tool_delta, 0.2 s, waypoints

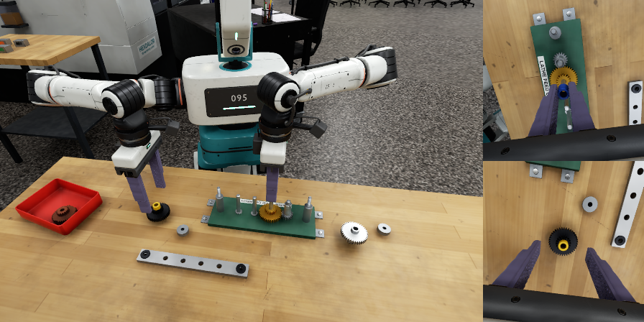R -230 485 491, 0 100 0, -17 0 -99, 76. L 64 473 481, 0 100 0, -17 0 -98, 18. Base. Camera 568, -1 61 79, 100 2 0

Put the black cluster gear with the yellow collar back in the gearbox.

R500500500500500500500 L500500505500500500482 B500500500
